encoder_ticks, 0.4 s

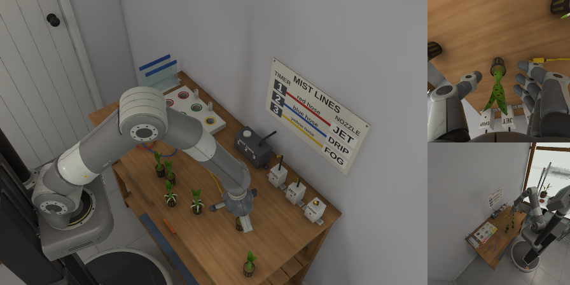R joints 21 39 8 112 -15 25 -98, 581 -127 82, 13 -1 -99, 9 100 0, 71, tips 0 -48 176, 30 46 178, 0 46 178, -30 46 178. Torso joints 876. Camera 240 -674 1258, 25 59 -77, 92 -39 0
2285,2490,2135,3324,1875,2336,930,71,0,-48,176,30,46,178,0,46,178,-30,46,178,876

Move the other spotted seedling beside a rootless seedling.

2277,2534,2125,3320,1877,2285,953,72,0,-49,176,30,46,178,0,47,178,-30,47,178,876
